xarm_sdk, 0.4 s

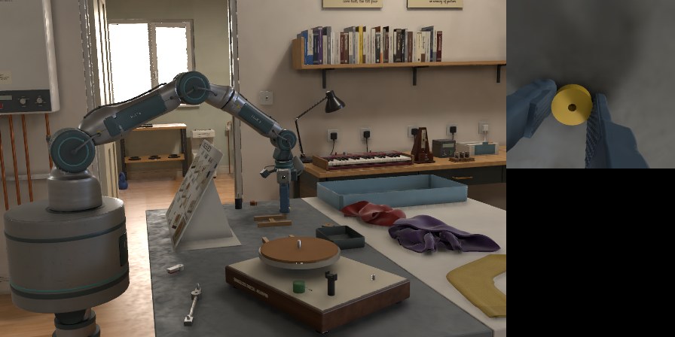R 718 194 12, 3 8 -100, 26 96 8, 36. Base. Camera 310 -1601 460, 16 97 -16, 99 -17 -3
arm.set_servo_cartesian([718.4, 194.1, 12.3, 175.3, 0.4, 165.0])
arm.set_gripper_position(336)
base.move(0.0, 0.0, 0.0)

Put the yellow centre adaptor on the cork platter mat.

arm.set_servo_cartesian([718.5, 195.0, 18.5, 175.5, 0.5, 165.0])
arm.set_gripper_position(300)
base.move(0.0, 0.1, 0.0)
